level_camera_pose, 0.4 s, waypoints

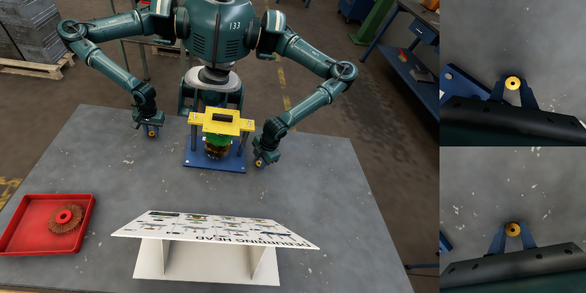R -207 696 600, -1 100 1, -100 -1 7, 29. L 243 696 484, 0 100 0, 45 0 -89, 30. Base. Camera 713, 9 78 62, 99 -12 0
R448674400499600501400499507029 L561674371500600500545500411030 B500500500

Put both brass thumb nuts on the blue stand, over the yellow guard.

R448672400499600501400499507017 L561672371500600500546500411017
